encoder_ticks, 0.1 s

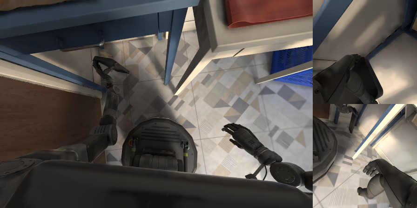R joints -1 102 -68 129 -83 -41 131, 209 -353 398, 0 0 -100, 83 56 0, 50, tips 15 14 124, 21 79 125, 4 79 125, -13 79 122, -27 82 110. L joints 31 5 13 55 33 32 63, 614 401 314, 99 -12 -9, -12 -99 -1, 96, tips 15 26 116, 21 -117 117, 4 -116 120, -12 -115 117, -29 -110 98. Torso joints 5. Base. Head 5 55. Camera 302 5 970, 7 5 -100, 7 -100 -5
2041,3210,1276,3518,1098,1583,3543,50,15,14,124,21,79,125,4,79,125,-13,79,122,-27,82,110,2402,2102,2192,2679,2424,2416,2770,96,15,26,116,21,-117,117,4,-116,120,-12,-115,117,-29,-110,98,5,0,0,2048,2105,2672

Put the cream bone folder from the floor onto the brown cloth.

2037,3208,1269,3516,1090,1574,3544,50,15,14,124,21,79,125,4,79,125,-13,80,122,-27,82,110,2451,2110,2207,2603,2432,2452,2777,96,12,9,122,21,-95,124,5,-101,123,-11,-103,121,-29,-111,98,5,0,0,2048,2105,2672
